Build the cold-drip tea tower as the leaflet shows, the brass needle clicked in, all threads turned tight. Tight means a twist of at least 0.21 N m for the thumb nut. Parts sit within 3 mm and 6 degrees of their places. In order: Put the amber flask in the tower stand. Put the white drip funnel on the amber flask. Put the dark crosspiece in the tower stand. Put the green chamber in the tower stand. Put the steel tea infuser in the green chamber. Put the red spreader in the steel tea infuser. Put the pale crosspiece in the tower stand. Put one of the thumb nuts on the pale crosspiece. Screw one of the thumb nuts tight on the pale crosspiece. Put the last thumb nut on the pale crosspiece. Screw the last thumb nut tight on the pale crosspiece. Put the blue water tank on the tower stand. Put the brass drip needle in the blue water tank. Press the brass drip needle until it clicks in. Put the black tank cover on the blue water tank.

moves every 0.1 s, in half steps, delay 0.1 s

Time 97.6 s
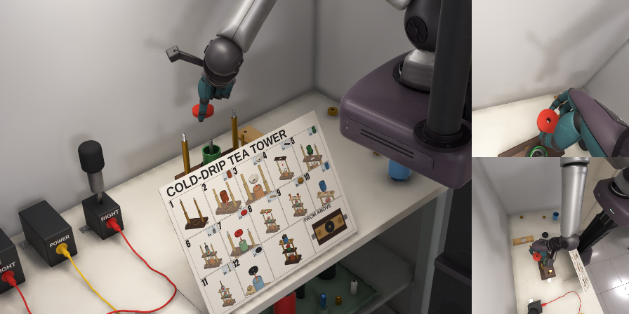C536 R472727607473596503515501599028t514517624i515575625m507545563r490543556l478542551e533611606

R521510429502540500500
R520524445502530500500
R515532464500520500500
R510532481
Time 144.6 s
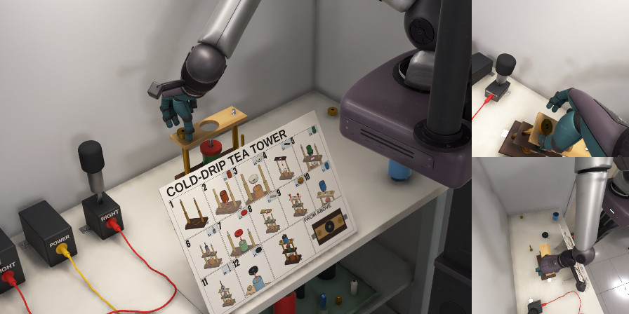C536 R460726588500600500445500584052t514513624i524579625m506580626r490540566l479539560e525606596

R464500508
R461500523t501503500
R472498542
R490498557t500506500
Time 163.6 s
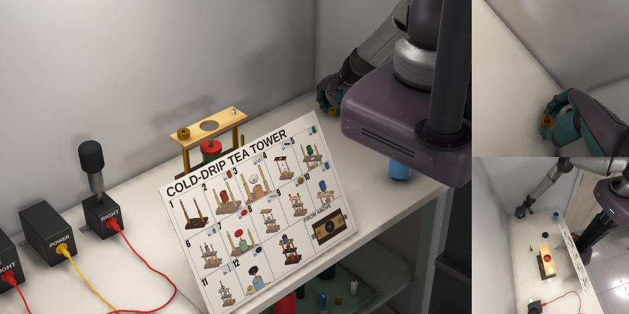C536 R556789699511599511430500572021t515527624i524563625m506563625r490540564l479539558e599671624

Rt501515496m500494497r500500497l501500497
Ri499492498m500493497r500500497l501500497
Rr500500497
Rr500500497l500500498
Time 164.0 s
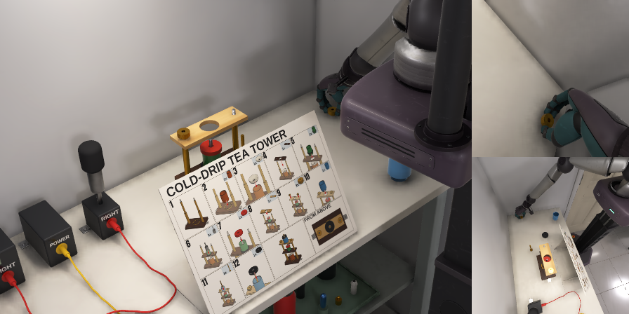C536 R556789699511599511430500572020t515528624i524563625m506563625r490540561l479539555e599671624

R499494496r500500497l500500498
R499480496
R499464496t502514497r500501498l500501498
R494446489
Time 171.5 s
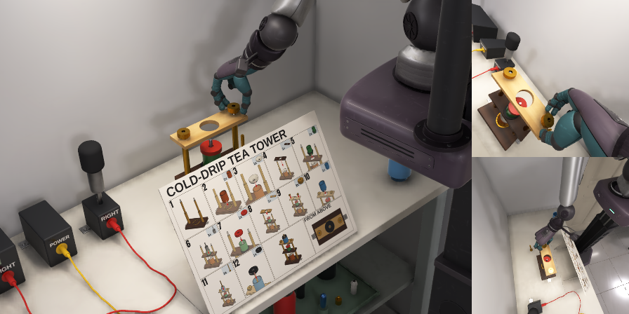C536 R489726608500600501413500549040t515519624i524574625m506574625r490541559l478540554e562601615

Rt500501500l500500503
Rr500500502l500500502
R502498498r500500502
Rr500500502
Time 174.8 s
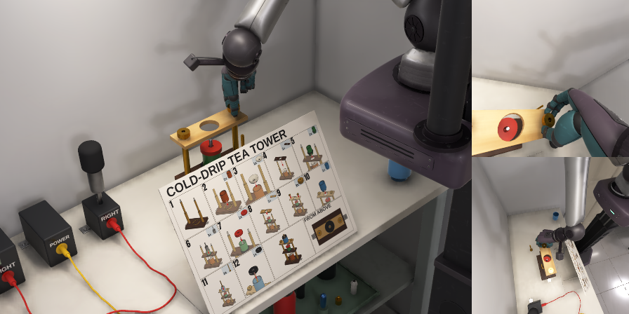C536 R489726607500600500487500599023t514527624i524565625m506566625r491541557l479541551e544607611

R502498498500472500500t500485500i500516500m500515500r499500503l501498502
R502498498500466500500t500487500i500514500m500512500r499499504l500499505
R502496498500472500500t501492500i500509500
R502496502r500501504l500500503
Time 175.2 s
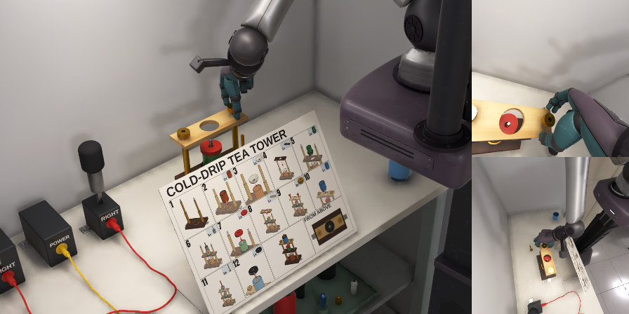C536 R489726607500600500472500596050t514514624i524579625m506579625r490540561l479539555e546606611

R497498514r500501504l500500502
R492498523
R477500526l500500502
R463500524r500500502
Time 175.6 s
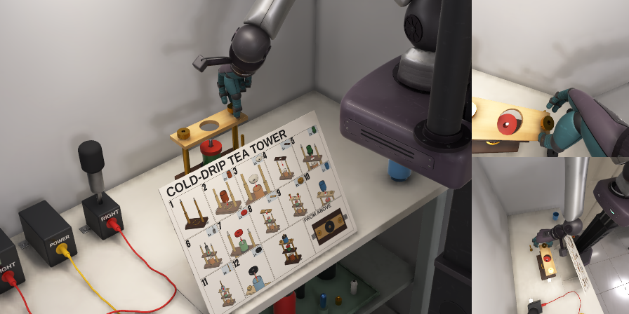C536 R488726610500600500469500595050t515514624i524579625m506580625r490541565l478539558e547605612

R462500530l500500502
R470498539e501512508
R495498548t500504500l501500501
R520498546t499504500
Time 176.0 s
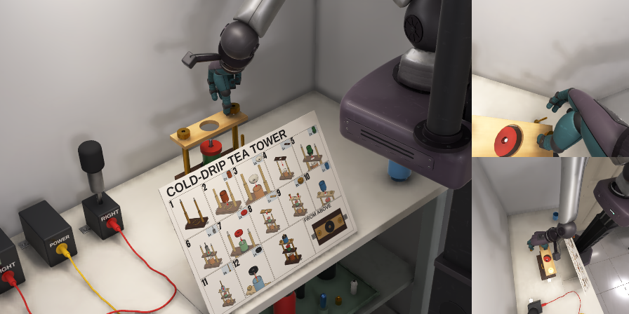C536 R482726615500600499469501595053t517511625i524579625m506580625r490541566l478539560e547607612

R543498532t498505500
R555500512t494505499
R554500485t490502499
R542502461500498500500t489496500
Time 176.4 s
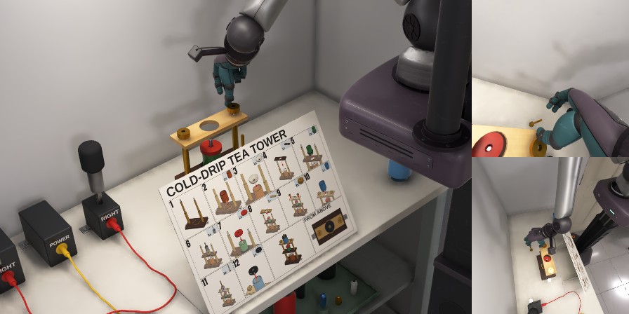C536 R488726619500600500470500595041t518524623i524579625m506580625r490541566l479539560e551605613

R516502446t492491501
R487502447t496488501
R464502463t500489501e469516494
R452500485t504491501
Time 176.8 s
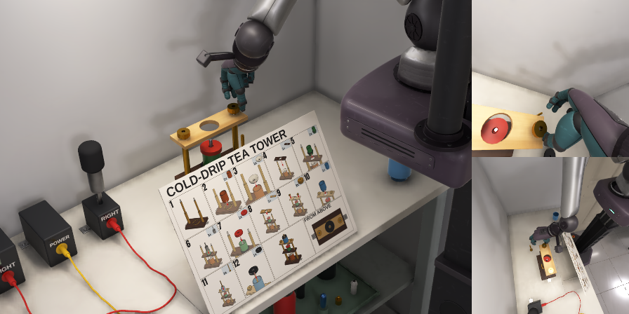C536 R489726612500600500469500595051t506514624i524579625m506580625r490541566l479539560e549605612

R455500512t507495501
R467498535t509500501
R492498545t508506500
R518498546t506510500
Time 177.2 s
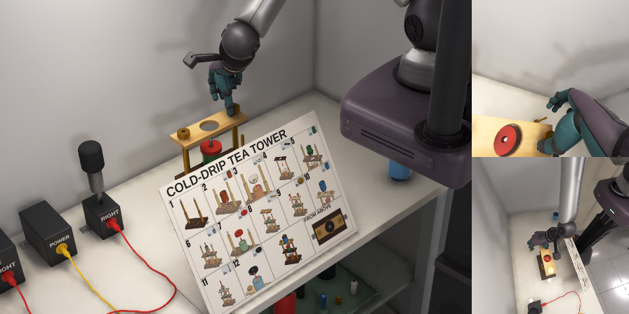C536 R482726615500600500469501595061t516504624i524579625m506580625r490541566l479539560e547607612

R541498532t502512500
R555498512t497511500
R553500487t492508500
R543502463e509498504
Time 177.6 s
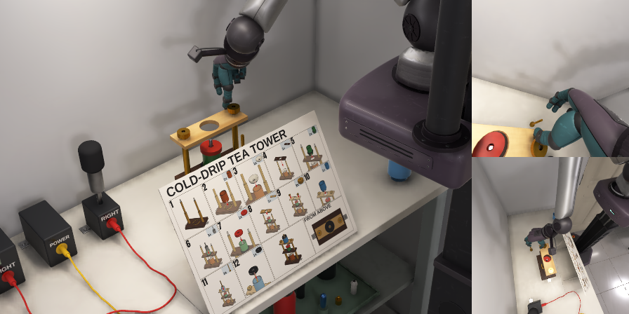C536 R487725619500600500470500595040t526524623i524579625m506580625r490541566l479539560e551605613

R518504448t487493501
R492504444t488486501
R465504457t492481502
R451502477t499479502
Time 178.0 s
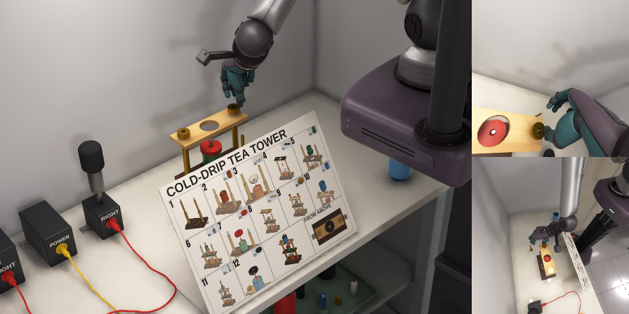C536 R489726613500600500470500595043t504522622i524579625m506580625r490541566l479539560e549606613

R450500505t507484501
R464500532t512494501
R492500545t512502501
R518500548t509506501
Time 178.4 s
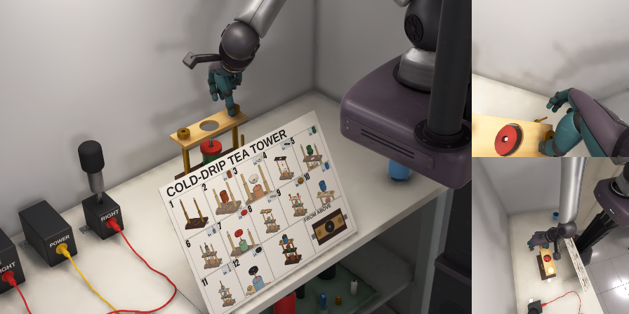C536 R482726615500600500469501595063t514502624i524579625m506580625r490541566l479539560e546607612

R541498532t504510500e536494513
R553498512t498513500
R553500487t494512500
R546500470t486509501
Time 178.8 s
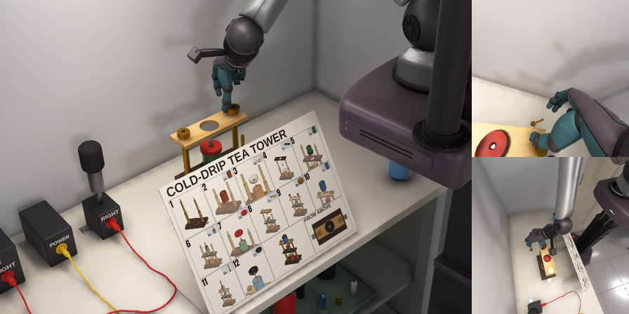C536 R486726617499600499470500595050t534515623i524579625m506580625r490541566l479539560e551606614

R526502458t479504501
R508502455t475497501
R503502464t472490501
Rt472486501
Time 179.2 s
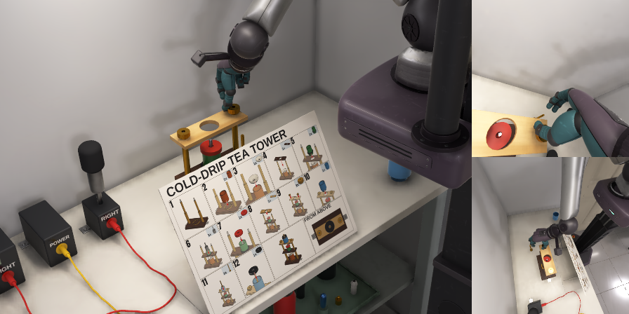C536 R487726611499600500470500595041t528524623i524579625m506580625r490541566l479539560e548606612

Rt473488499
Rt482495498
Rt498499500
R500500498t510501501
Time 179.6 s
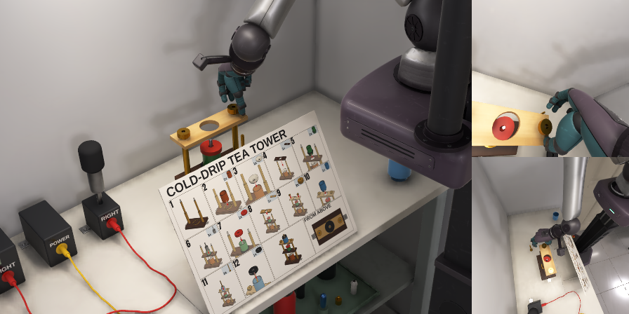C536 R488726611500600500469500595053t503511623i524579625m506580625r490541566l479539560e548606612

Rt513503502
hold
hold
R500498498t503502500
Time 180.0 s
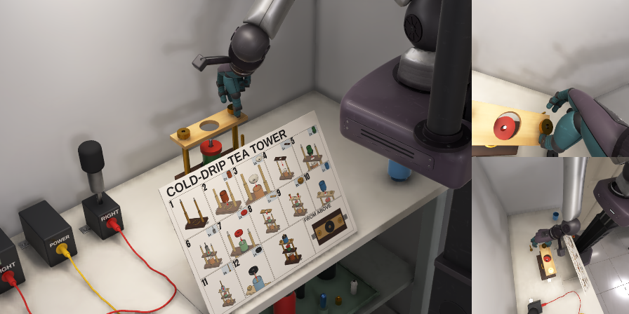C536 R488726611500600500469500595052t514513624i524579625m506580625r490541566l479539560e548606612

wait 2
Rt502502500
hold
Rt501502500
Rt500502500
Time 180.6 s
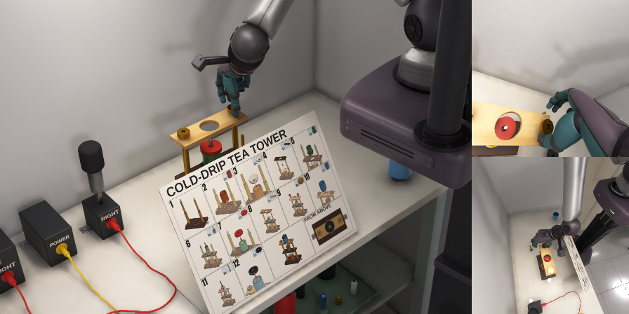C536 R488726610500600500469500595051t516514624i524579625m506580625r490541566l479539560e548606612

R494500501
R475498506
R465498516
R466498532t499502500e495512505
R484500544
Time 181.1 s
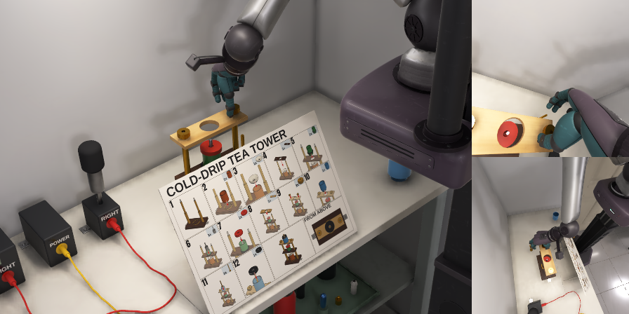C536 R483726612500600500469500595051t516514625i524579625m506580625r490541566l479539560e546607612

R509500548t499503499
R532500538
R551498522t496502499
R556500496t494500500
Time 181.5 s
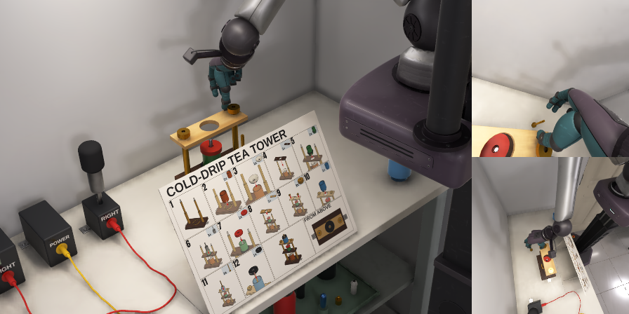C536 R485726619500600500469500595045t520520623i524579625m506580625r490541566l479539560e549607613

R548500470t492496501
R527502452t492491501
R500502445t495488501e480508496
R474502453t500487501
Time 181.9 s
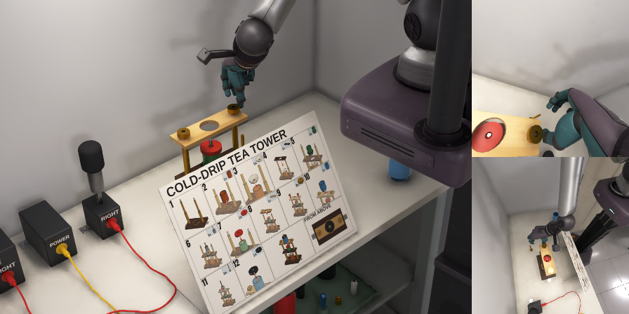C536 R490726615500600500469500595045t509519624i524579625m506580625r490541566l479539560e551605613

R456500474t503489501
R453500500t506494501
R461498525t508499501
R482500541t506503500
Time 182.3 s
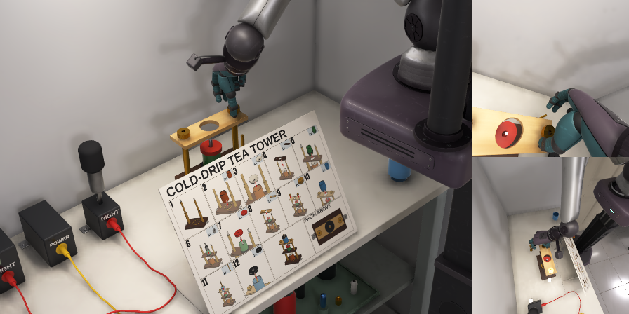C536 R483726613500600500469500595058t513507625i524579625m506580625r490541566l479539560e546607612

R504498554t504505500
R532498549t501507500
R557498533t498507500e546490515
R569500500t493507500
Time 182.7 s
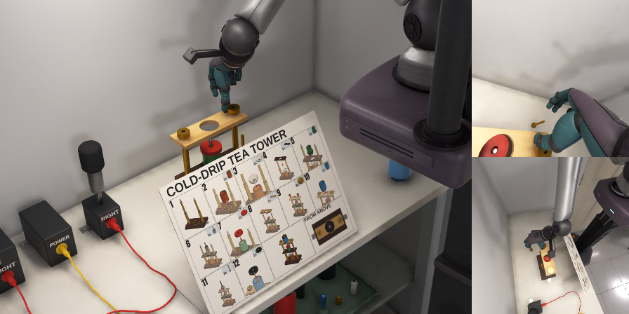C536 R485726620500600500469500595050t524514625i524579625m506580625r490541566l479539560e550607614

R566500463t490502499
R534500439t491497500
R491500439t496496500
R459500456t500497500
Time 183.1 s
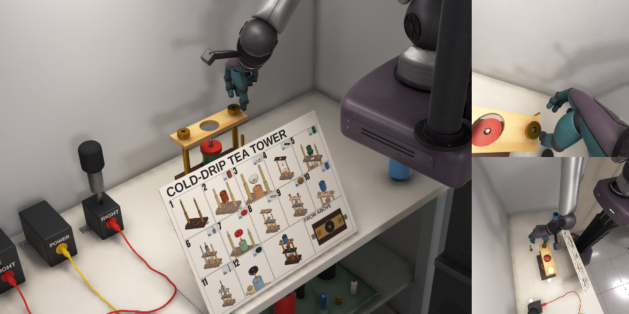C536 R492726614500600500469500595049t513516624i524579625m506580625r490541566l479539560e551605614

R445500480t502498500e463518493
R449498503
R460498527t506503500
R480498545t506506500
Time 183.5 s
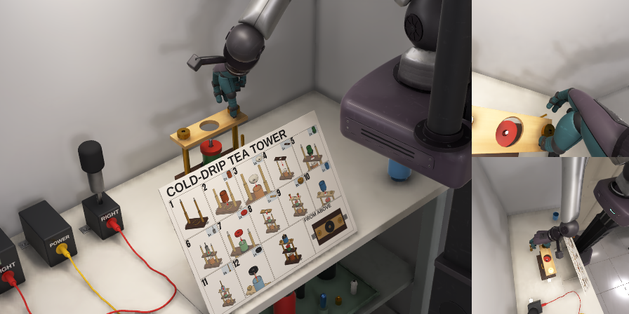C536 R484727612500600500469500595056t514509624i524579625m506580625r490541566l479539560e547608613

R504498558
R531498552t501507500
R557498533t498505500
R569500500t495503500
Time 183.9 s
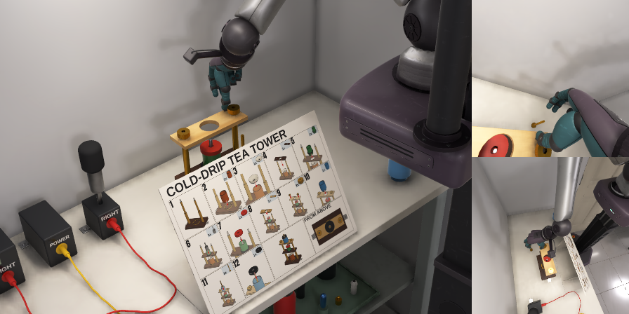C536 R485726620500600500469500595047t521518624i524579625m506580625r490541566l479539560e550607614

R564500463t494500500e524492504
R533502443t494496500
R490500441t496494501
R459500458t499496500
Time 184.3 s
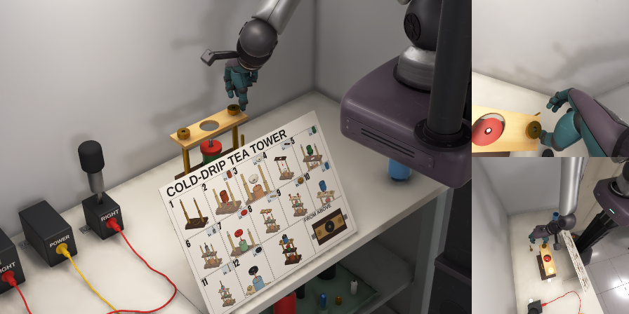C536 R492727614500600500469500595048t514517624i524579625m506580625r490541566l479539560e552606614

R445500480t500497500
R449500503t505498500
R460498527
R482498545t506505500
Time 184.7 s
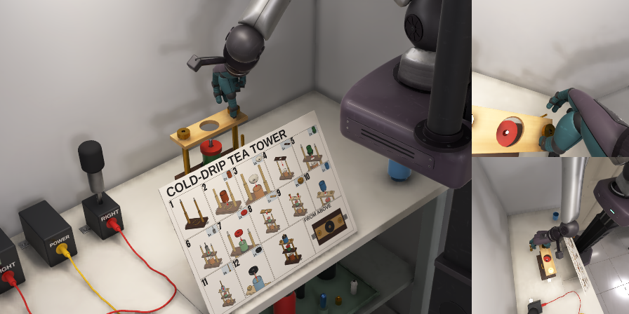C536 R483727612500600500469500595055t514510624i524579625m506580625r490541566l479539560e546608613

R506498558t503505500e526506515
R531498552t501506500e538498517
R557498533t497504500
R569500502
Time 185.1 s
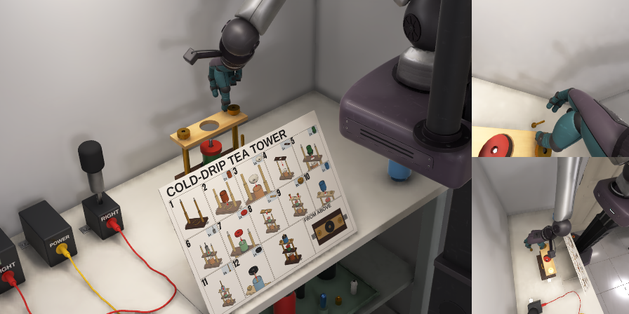C536 R485727620500600500469500595047t521517624i524579625m506580625r490541566l479539560e550608614

R564500463t493500500
R537500433t494496500
R498498420t497496500
R478498431t499497500e461512489
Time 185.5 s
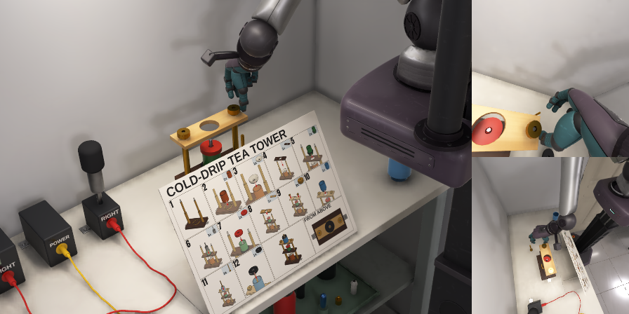C536 R492727613500600500469500595048t514516624i524579625m506580625r490541566l479539560e551606614

R478500455t501498500
hold
hold
hold
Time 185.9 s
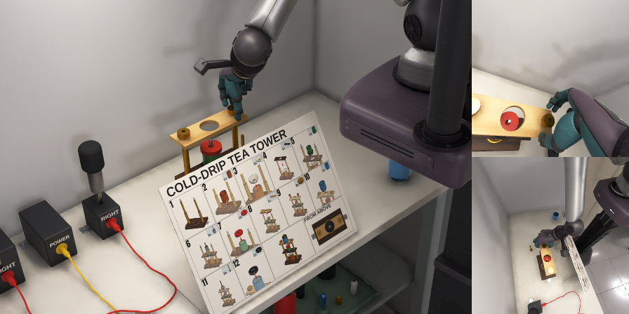C536 R489727607500600500469500595050t515515624i524579625m506580625r490541566l479539560e548607613

R502498498
hold
Rt500512500i500488500m501489500
hold
R502498498500502500500t500511500i500488500m500488500
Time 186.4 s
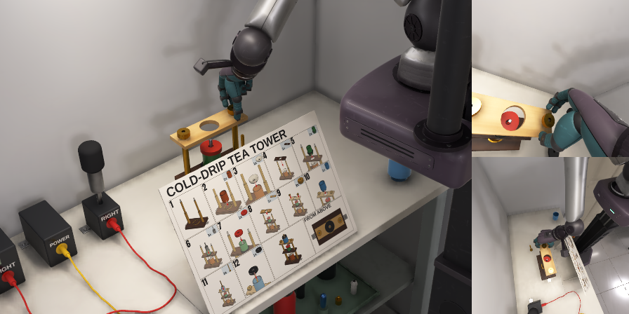C536 R489727607500600500469500595034t515522624i524570625m507572625r490541566l479539560e548607613

Rt500510500i500489500m500488500
R502498500500504500500t500509500i500495500m500495500
R502498500500506500500t500503500i500495500m500499500
R502500498500512500500t501510497i499495498m499494497r500500498l500500499
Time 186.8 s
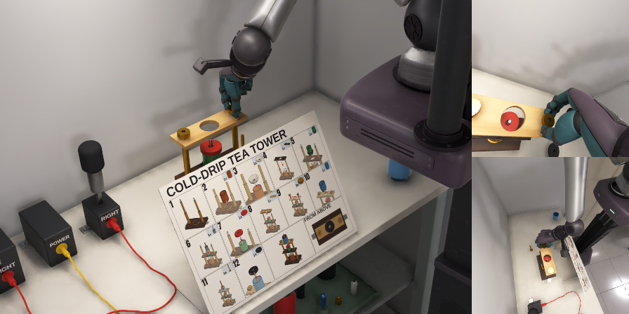C536 R489726607500600500471500596021t515528625i524563626m507566626r490541566l479539560e547607613

R502500498500518500500t502521492i498489496m499488495r500500497l500500497
R502500498500528500500t502522492i498489496m499487495
R504498501500542500500t503523492i498488496m500486495r500500497l501500497
R504498501500552500500r500500497l501501498
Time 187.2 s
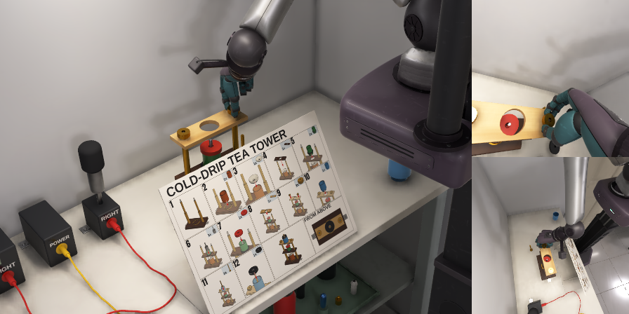C536 R489727607500600500484500599018t515530624i524562625m506564625r490541563l479539557e545609612

R504498501500560500500l501501498
R504500499500562500500r500500497l500500498e470528497
R504500499500564500500
R504500499500564500500r500500497l500500498
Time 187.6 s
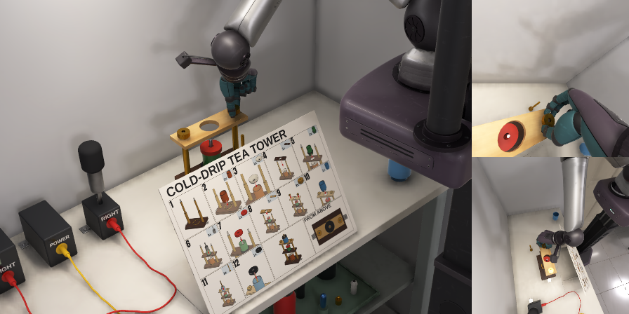C536 R489727607500600500517500599018t515530624i524561625m507564626r490541560l479540554e540612611

R504500499500564500500t504526490i498487496m498485494l500501498
R504498499500564500500t505530488i498486495m498483493r500501497
R505500497500564500500t506532486i497485494m498482491l500501498
R505500497500556500500
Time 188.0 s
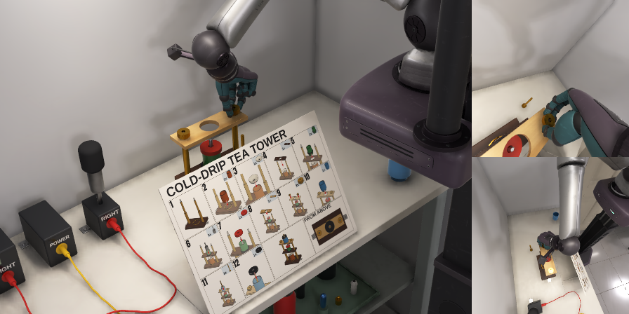C536 R489727608499600500549500587017t513530624i525560625m506564626r490541557l479541552e536616611

R505500497500544500500r499501499l500501499e491524504
R507498497500528500500
R507498497498518500500
hold
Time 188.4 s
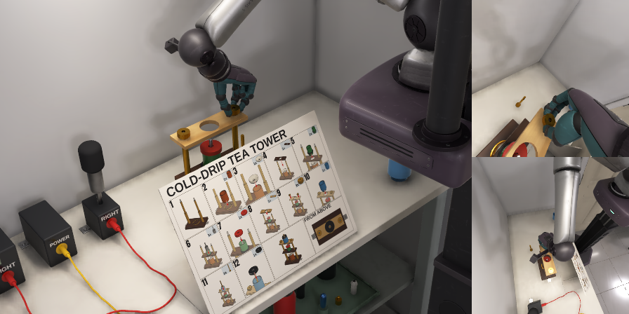C536 R489727607500600500565500576017t512531624i525561625m504564625r490542556l478542551e535619611

hold
Rt510531487i496484494m501481492r500501499
hold
hold
R505500497500518500500t510535484i496482493m500479490
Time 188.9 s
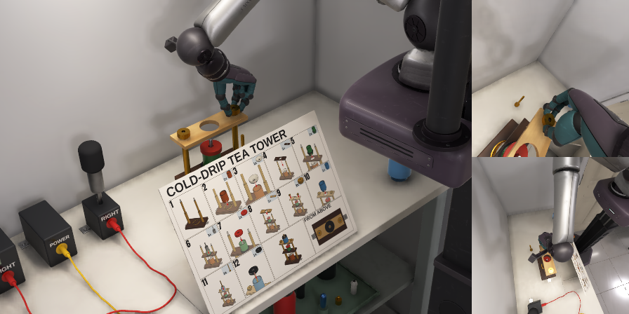C536 R489727607500600500567500574017t512531624i524561625m505565626r490543556l478542551e535619611

R505500497500536500500t511536483i496481492
R505500497500552500500
R505500497500558500500m499478489
R505498497500560500500
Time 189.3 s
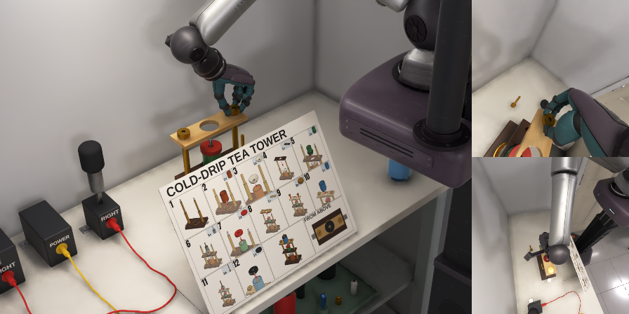C536 R489727608500600501581500558016t511531624i525560625m505564626r490543556l478542551e534622611

R507498497498560500500
R507498495498560500500t514535483m503480490
R507498495498558502500
R505498495498548502500t517535483
